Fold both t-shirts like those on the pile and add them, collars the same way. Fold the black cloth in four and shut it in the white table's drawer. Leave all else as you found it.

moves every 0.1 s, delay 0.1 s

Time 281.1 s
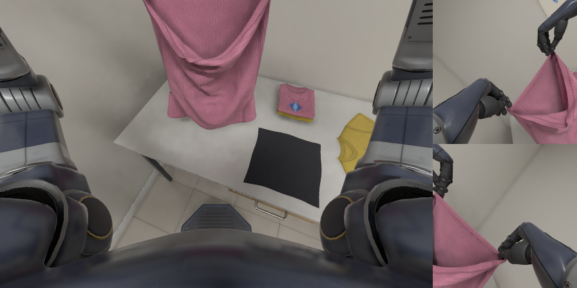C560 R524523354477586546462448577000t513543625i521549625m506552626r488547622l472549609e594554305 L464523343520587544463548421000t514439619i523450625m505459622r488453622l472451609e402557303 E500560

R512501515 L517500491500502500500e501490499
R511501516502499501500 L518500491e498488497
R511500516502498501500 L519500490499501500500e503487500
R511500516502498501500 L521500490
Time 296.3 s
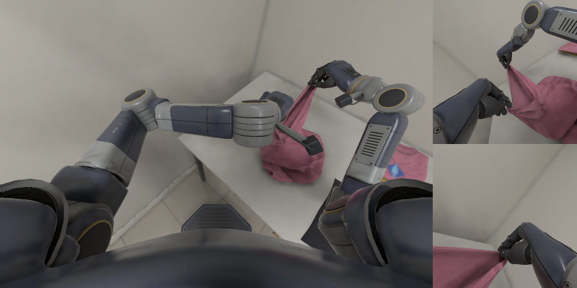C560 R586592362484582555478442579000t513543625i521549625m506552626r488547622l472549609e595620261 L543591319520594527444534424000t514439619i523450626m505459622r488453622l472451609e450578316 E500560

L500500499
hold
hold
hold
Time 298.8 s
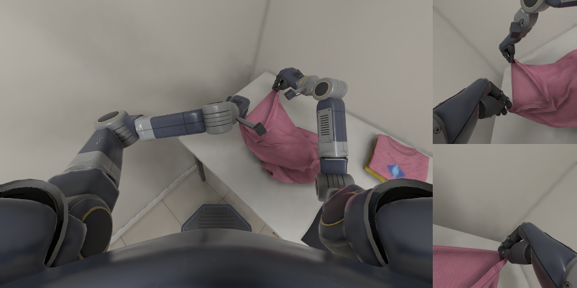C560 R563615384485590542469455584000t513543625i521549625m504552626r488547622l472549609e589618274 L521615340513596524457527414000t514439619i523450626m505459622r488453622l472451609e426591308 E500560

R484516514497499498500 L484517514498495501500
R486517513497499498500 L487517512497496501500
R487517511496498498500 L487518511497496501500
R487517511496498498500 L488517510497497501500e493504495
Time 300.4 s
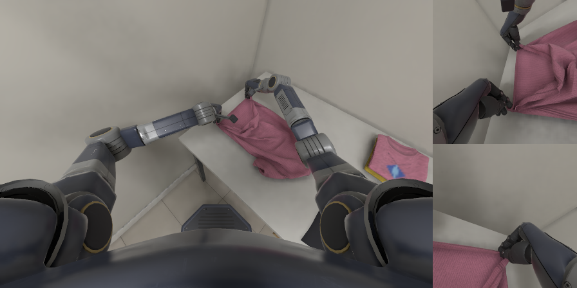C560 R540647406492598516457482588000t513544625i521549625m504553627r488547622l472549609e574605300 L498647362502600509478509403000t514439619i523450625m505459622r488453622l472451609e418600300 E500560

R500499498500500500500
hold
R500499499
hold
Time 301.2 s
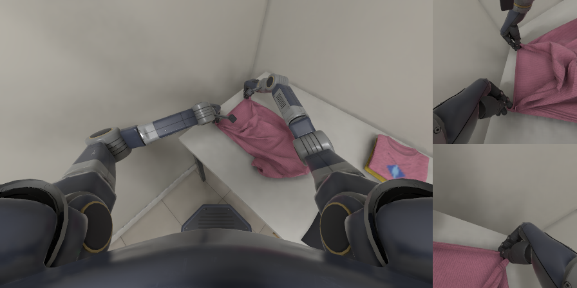C560 R540648407492598516457482589000t513544625i521550625m504553627r487547622l472549609e574604301 L497648363502600509479509403000t514439619i523450626m505459622r488453622l472451609e418600300 E500560

Rt502478500i500519500m500515499r499524500l500522501 Lt501537506i500481500m499473505r499476500l500479500
Rt503477500i499520500m501513499r500518499l501516500 Lt502537506i499478501m499470506r500482499l501481499
Rt502479500i499517498m500512500r501510499l501507499 Lt503542507i499476501m499472507r501490499l502489499
Rt500492500i500508499m500506500r501504499l501505499 Lt503548509i498474503r501496499l501495499
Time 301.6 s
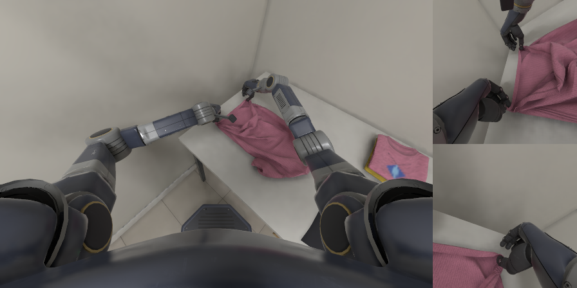C560 R540648407492598516457482589028t515525625i521568626m504567625r487570622l472570610e574604301 L497648363502600509479509403000t515441614i522449621m505456615r487430622l472428610e418600300 E500560

Rt500499500 Lt504553510i498468504
Lt501539509i499479504
Lt498503501i500501501m500493502
Lt497491500i501508500m500497500
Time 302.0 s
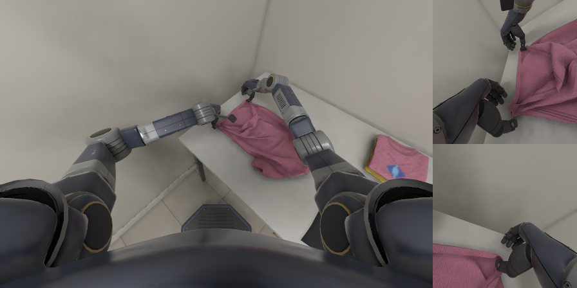C560 R540648407492598516457482589036t515521624i521572626m504572625r487572621l472574609e574604301 L497648363502600509479509403047t518488624i521420625m504430625r488428621l472426609e418600300 E500560

Li500506500
Lt499496500
Li500501500
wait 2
R500498499 L500498499
R499493499500502500500 L499493499500503500500
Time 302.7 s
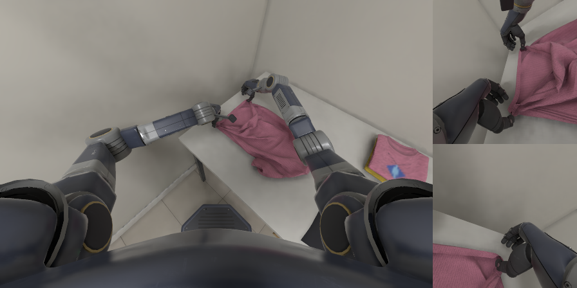C560 R540648407492598516457482589036t515521624i521572626m504572625r487572621l472574609e574604301 L497648363502600509479509403035t515479624i521428625m504428625r488428621l472426609e418600300 E500560

R499487500500505500500e503495503 L499487499500506500500
R499480502500508500500e504493504 L498481499500509500500
R499475503500510500500e502492505 L497476499500512500500
R498473503500511500500e500491506 L496473499500513500500
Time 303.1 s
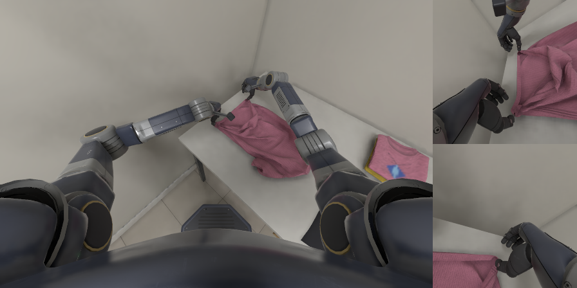C560 R540641408494598516465482592036t515521624i521572626m504572625r487572621l472574609e575602302 L497641363503600508469509405035t515479624i521428625m504428625r488428621l472426609e414595301 E500560

R498474502500511500500 L497473499500513500500
R498478502500509499500 L498478499500510500500
R499484501500507499500 L499484499500507500500e494488502
R499491500 L499492499
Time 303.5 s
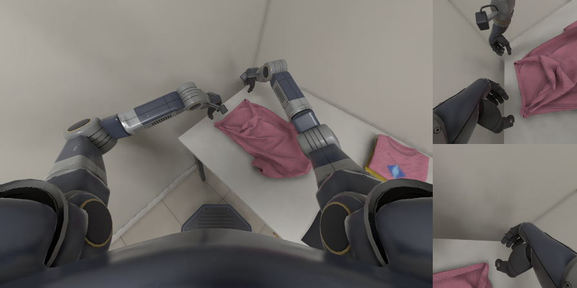C560 R539632409496598517478483596036t515521624i521572626m504572625r487572621l472574609e575599303 L496632363504600508454509411035t515479624i521428625m504428625r488428621l472426609e411590301 E500560

L499498499500501499500
L500500499
L500499499500500500500
hold
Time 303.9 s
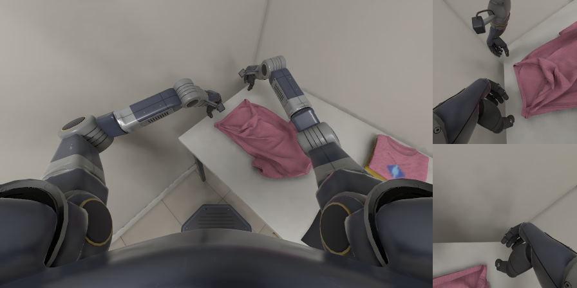C560 R539630410497598517481483597036t515521624i521572626m504572625r487572621l472574609e575598304 L496630363505600508452509413035t515479624i521428625m504428625r488428621l472426609e409589301 E500560

L500500499
R499500498 L500501499
L499501499
hold
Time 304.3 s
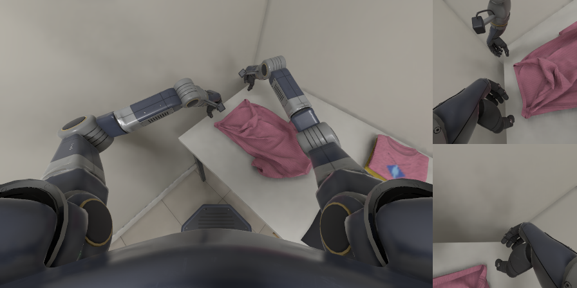C560 R539631409497598517481483597036t515521624i521572626m504572625r487572621l472574609e575599304 L496631363505600508452509413035t515479624i521428625m504428625r488428621l472426609e409589301 E500560

hold
hold
R502504495498508501500t500502500i500499500r500496500l500496500 L503504498499501501500t500495500i500504500m500504500r500504500l500504500
R503509492496516501500t501511498i500494499m500498499 L505509496498502501500
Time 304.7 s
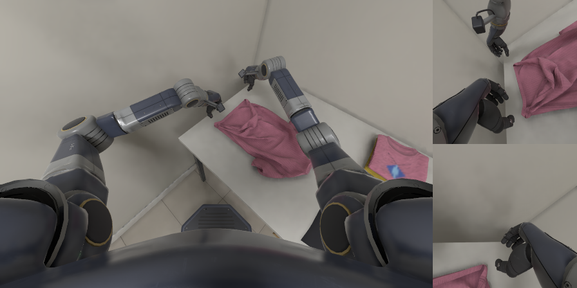C560 R539631409497599517483483597036t515521624i521572626m504572625r487572621l472574609e575599304 L495631363504600508451509413035t515478624i521428625m504428625r488428621l472426609e409589301 E500560

R503511491496518501500t500504500i500496500m500497500r500498500l500498500 L506511495498502501500t500499500i500499500m500499500
R504510491496518501500t500508499i500496500m500498500r500499500l500499500 L506511496498502501500t501492498i500504499m500502499
R504510491495518501500t501517495i500491498m500495499 L506510496498502501500t500499500i500502500m500502500
R504510491495518500500t500501500i500498500m500499500 L507510496499503501500t500493499i500504500
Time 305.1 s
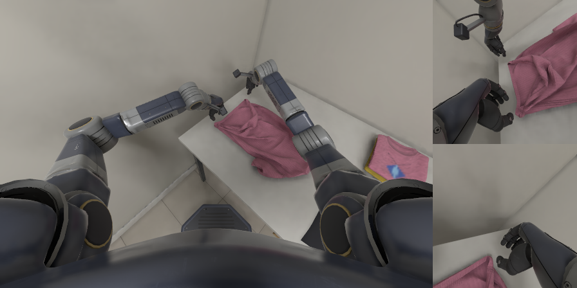C560 R541636405499600509513491599019t516533623i521565625m504569625r487568621l472570610e572601303 L498637361502600503448504415024t516471623i521433625m504432624r488432621l472430609e412591302 E500560

R504511491495518500500t499493502i500502501m500499501 L506511496499503502500t501486496i500507498m500504499
R504511491496518501500m500500501 L506511496498502502500t500503500i500499500m500500501
R504510491496518501500i500502500 L506510496498502501500e506499504
R504510491495517500500t500498500 L505510496499502501500t499510503
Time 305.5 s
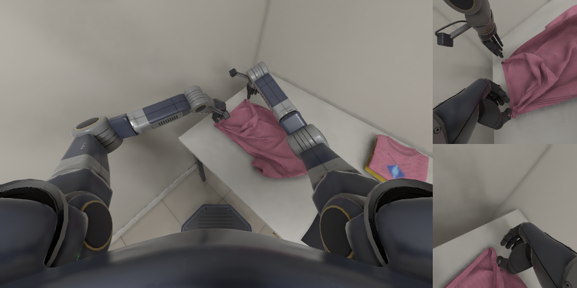C560 R543641401499600503540498592026t515527625i521567626m504567625r487568621l472570610e567601304 L501642360500600501445501417021t516470623i521434625m504433625r488432621l472430609e415591303 E500560

R502509494497510500500 L503510497i500499501
R500509498 L502510498
R500510499500501500500 L500510499
R500510499 L500510499500500500500
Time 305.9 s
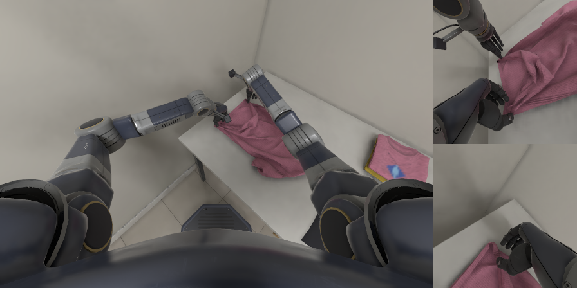C560 R544645400499600500549500587026t515526624i521567625m504567625r487568621l472570610e565601305 L502645359500600501444500417026t515474625i521433626m504432626r488432621l472430609e416592303 E500560

R500510499e500499500 L500510499
R500510498 L500509499
R500510498 L500510499
R500509499 L499509499
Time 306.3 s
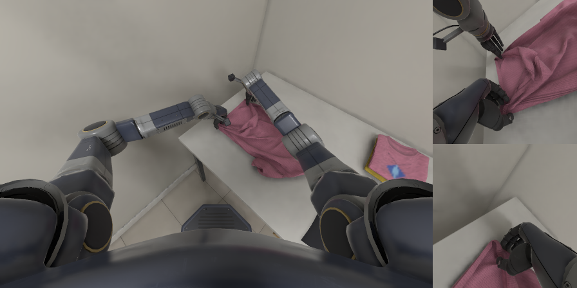C560 R544650400500600500549500587026t515526624i521567625m504567625r487568621l472570610e565602305 L502650359500600500444500417026t515474625i521433626m504432626r488432621l472430609e417595302 E500560

R500505499 L500505499
L500501499
hold
hold
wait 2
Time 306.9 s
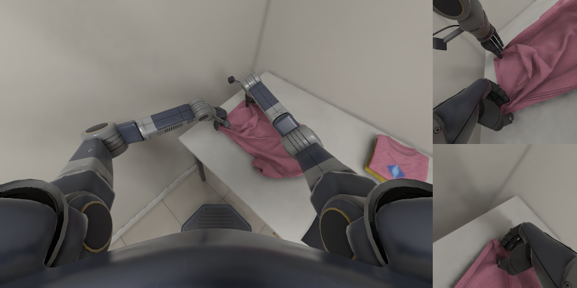C560 R544652400500600500549500587026t515526624i521567625m504567625r487568621l472570610e565603304 L502652359500600500444500417026t515474625i521433626m504432626r488432621l472430609e417596302 E500560

L500499499
R500498499
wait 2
L500499499
Rt500504500i500497500m500496500r500497500l500495500 Lt500495500i500505500m500505500r500503500l500504500
R500500499t500505500i500496500m500495500r500496500 Lt500494500i500506500m500506500r500504500l500505500
Ri500496500m500495500r500496500l500494500 Lt500494500i500506500m500506500r500504500l500505500
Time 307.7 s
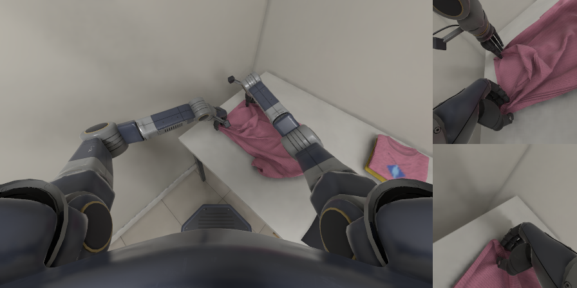C560 R544652400500600500549500587025t515527624i521567625m504566625r487568621l472569610e565602304 L502652359500600500444500417024t515473625i521434626m504433626r488432621l472430609e417596302 E500560

Rt500504500i500496500m500495500r500496500l500494500 Lt500494500i500507500m500506500r500504500l500505500
Rt500504500i500496500m500495500r500496500l500494500 Lt500495500i500506500m500506500r500504500l500505500
Rt500504500i500496500m500495500r500496500l500494500 Lt500495499i500507499m500506499r500504500l501505500
Rt500504500i500495500m500495500r500496500l501494500 Lt500494499i500507499m500506499r500504500l501505500
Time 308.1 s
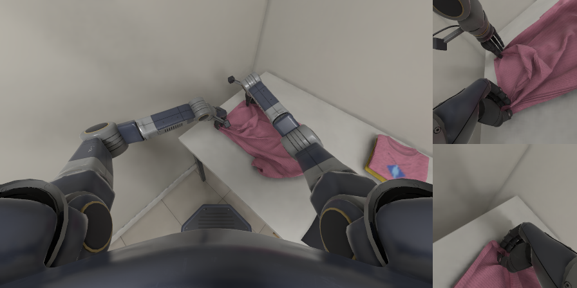C560 R544652400500600500549500587013t515533624i521561625m504560626r487562621l472561610e565602304 L502652359500600500444500417008t515465625i521442626m504442626r488438621l472437609e417596302 E500560

Rt500504500i500495500m500494500r500496500l501494500 Lt500495500i500506500m500506500r500504500l500505500
Rt500504500i500495500m500494500r500496500l500494500 Li500505500m500505500r500504500l500504500
Rt500504500i500495500m500494500r500496500l500494499 Lt500494499i500507498m500506499r500504500l500505500
Rt500505500i500495500m500494500r500496500 Lt500492499i500505498m500504499r500505500l500506500
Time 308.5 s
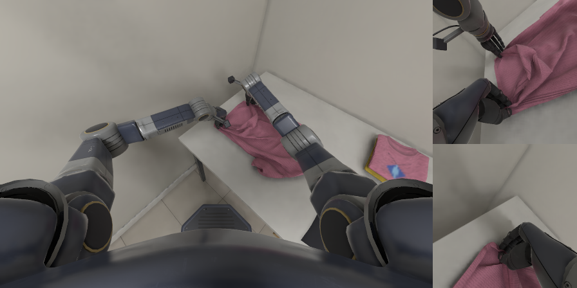C560 R544652400500600500549500587003t515537624i521556626m504553626r487557621l472554610e565602304 L502652359500600500444500417001t515463625i521447626m504448626r488443621l472443609e417596302 E500560

Rt500506499i500494499m500495499r500496500 Lt501482494i499511496m501505497r500509500l500507500
Rt500508499i500493498r500495500l500499500 Lt503470487i497517493m501508495
Rt501511497m501495498r500493500 Lt505461479i496523489m501512493
Rt502524491i498487495m501491496
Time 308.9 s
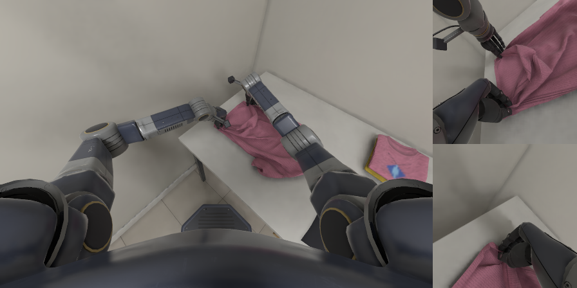C560 R544652400500600500549500587000t515537626i522553626m503550627r487552621l472549609e565602304 L502652359500600500444500417000t515462626i525448626m504448626r487451622l472451609e417596302 E500560

Rt504536482i497480491m502488493 Lt505465481i492519491
Rt505539480i498478490m502487493 Li495521490
R500500499m500486492
hold
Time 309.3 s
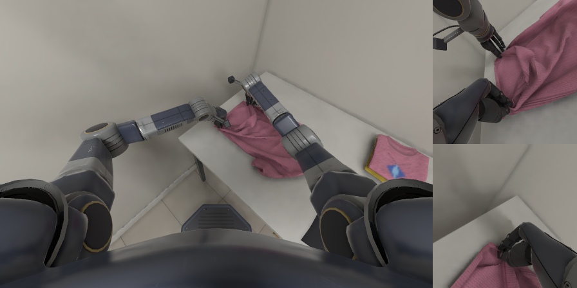C560 R544652400500600500549500587000t516538625i522553626m506551627r487547621l472549609e565602304 L502652359500600500444500417000t512457624i523449626m501449625r488453621l472452609e417596302 E500560

hold
hold
Rm500488493
hold
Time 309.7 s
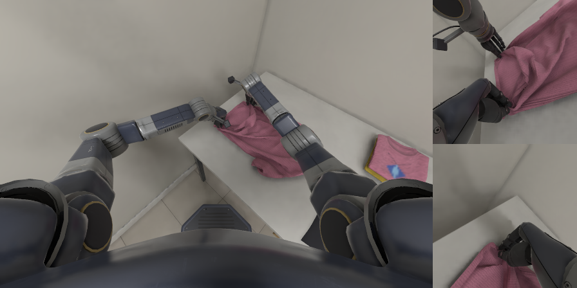C560 R544652400500600500549500587000t516541625i521554626m505549626r487547621l472549609e564602304 L502652359500600500444500417000t512457624i522449626m501449625r488453621l472452609e417596302 E500560

hold
L500500499
hold
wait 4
R499495501502499499500 L497495499500500499500
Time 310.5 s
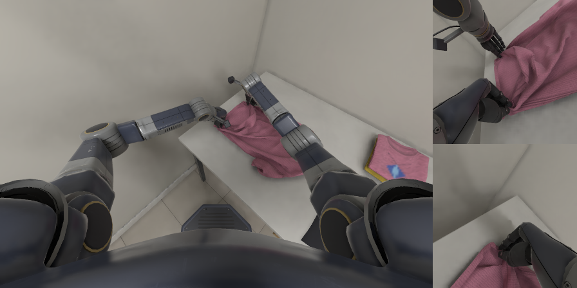C560 R544652400500600500549500587000t516541625i520554626m503548626r487547621l472549609e564603304 L502652359500600500444500417000t512457624i522449626m501449625r488453621l472452609e417596302 E500560

R499490503504498498500 L495491499501500499500
R499488503504497498500 L494489499502500499500
R498488503504497498500 L495489498502500498500
R498488503504498497500 L495489498502500498500e492495498
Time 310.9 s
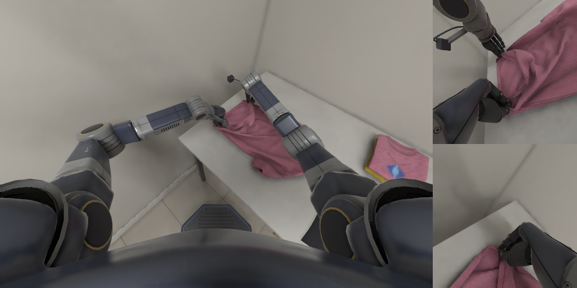C560 R543648402502600506545494589000t516541625i520554626m503548626r487547621l472549609e566603304 L500648359502600502444503417000t512457624i522449626m501449625r488453621l472452609e414596300 E500560

R499489504504498497500 L494490498502500499500
R501492506505497498500 L493493498501500499500
R503496507505497498500 L493496496501500499500
R504498508506497497500 L492497496501500499500
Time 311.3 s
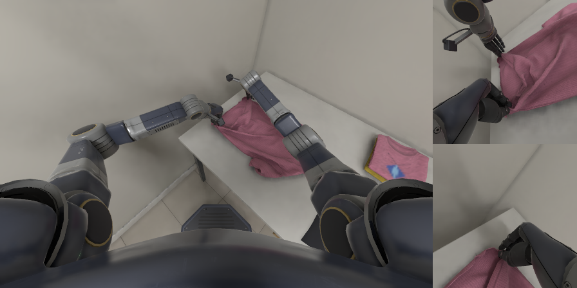C560 R543645405505599512542487590000t516541625i520554626m503548626r487547621l472549609e566602304 L498645359503600504444506417000t512457624i522449626m501449625r488453621l472452609e411595299 E500560

R504498508506497497500 L491498495501500499500
R504498508506497498500 L491498495501500499500
R503497508505497498500 L492498496502500499500
R502498504503498499500 L495498497
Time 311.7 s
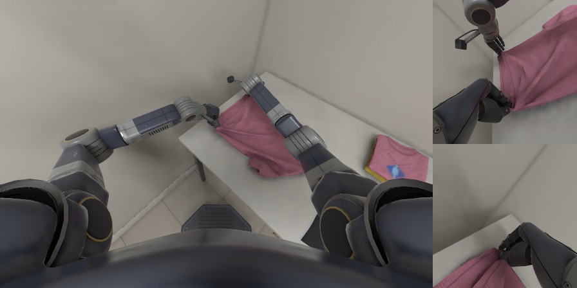C560 R545645409508598521537478590000t516541625i520554627m503547626r487547621l472549609e567603304 L494645357505600506444508417000t512457624i522449626m501449625r488453621l472452609e407596296 E500560

hold
R501499499501500500500
hold
R500499499
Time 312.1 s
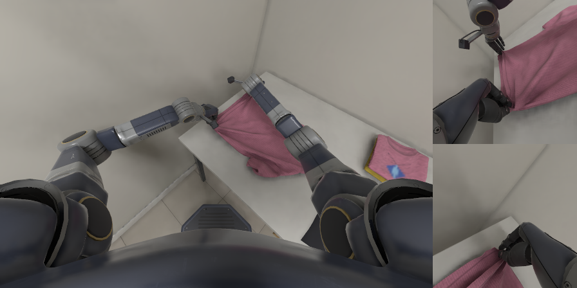C560 R545644410509597523536476590000t516541625i520554627m503547626r487547621l472549609e567603303 L493644357505600507444509417000t512457624i522449626m501449625r488453621l472452609e406596295 E500560

hold
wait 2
R502504500499500500500 L500504498499500501500
R503508500498500501500 L500508497
R503509500497501501500 L500510497499500501500
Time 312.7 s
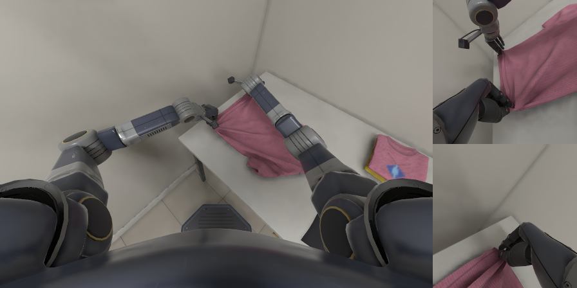C560 R546646411509597522536477590000t516541625i520554627m503547626r487547621l472549609e567603304 L493646356504600506444508417000t512457624i522449626m501449625r488453621l472452609e406596295 E500560

R503509500497501501500 L500510497499500501500
R503509501497500501500 L500509497499500501500
R503509500497500501500 L499508497499500501500
R502505499 L500505498
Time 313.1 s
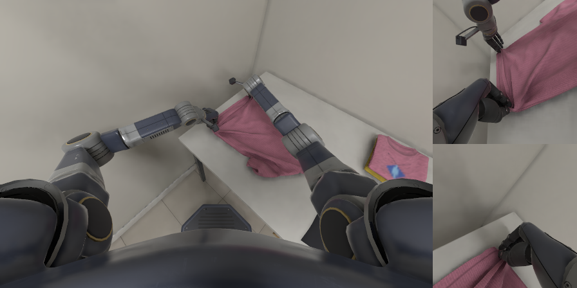C560 R547650411507598517537482591000t516541625i520554627m503547626r487547621l472549609e565602305 L493650355503600504444505417000t512457624i522449626m501449625r488453621l472452609e407598294 E500560

hold
Li497522489
hold
Rm502490494r500501500 Li497522490l500499500
Rt502524488i500486493m501497496r500506501l499505501 Lt506478489i498513494m503505497r499495501l499494501
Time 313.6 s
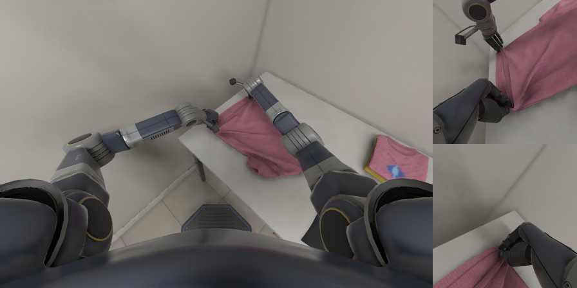C560 R547651411507598516537483591000t516541625i520554627m503547626r487547621l472549609e565601305 L493651355503600504444505417000t512457624i522449626m501449625r488453621l472452609e407599294 E500560

Rt500501497i501503499m500511501r499513501l498512501 Lt504501498i499494500m502492499r500489501l498484501
Rt499484500i500514500m500523502r499523502l499519501 Lt503517501i499483500m502486500r499480500l500478501
Rt499481500i498516500m501518500r500516500l501518500 Lt503521501i499483500m501486499r500485500l501484500
Rt499482501i499514499m501513499r501510499l502511499 Lt502520501i499484498m501485500r501492499l501492499
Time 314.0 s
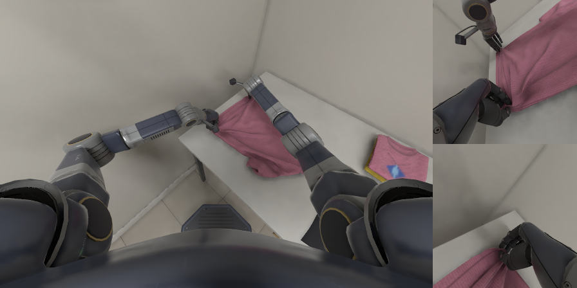C560 R547651411507598516537483591013t515534624i521562626m503563627r486564623l471564610e565601305 L493651355503600504444505417011t515465624i521439626m503439625r487438622l471433610e407599294 E500560

Rt500493500i500505499m501504499r501503499l502505499 Lt500508500i500494499m501493500r501494500l501497499
Lt500501500
Rt500501500i500499500l500501500 Li500502500
Li500501500
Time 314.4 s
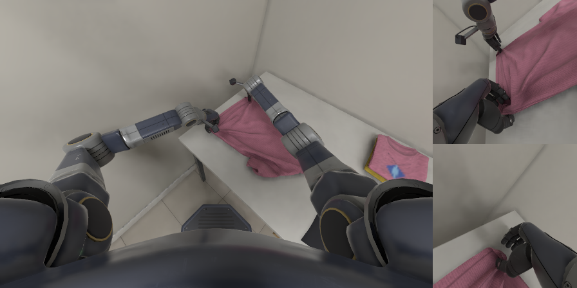C560 R547651411507598516537483591033t515523624i521570625m504570626r488570622l473572609e565601305 L493651355503600504444505417033t515477624i521429625m504429625r488430622l472428609e407599294 E500560

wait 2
R500498499 L500498498
R500492499501499500500 L499493498
R500486500 L498486498500501500500e496490505
R501484500501498500500 L498483498500502500500
R501483500502498500500 L498484498500502500500
